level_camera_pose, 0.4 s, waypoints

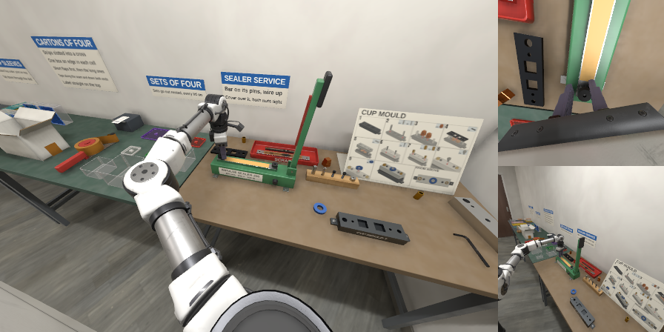R -113 444 601, 3 100 0, 13 0 -99, 29. Base. Camera 1334, 0 65 76, 100 0 0
R472611400503600500513500401029 B500500500

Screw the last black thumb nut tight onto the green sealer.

R466611398502600501514500401028 B500501502
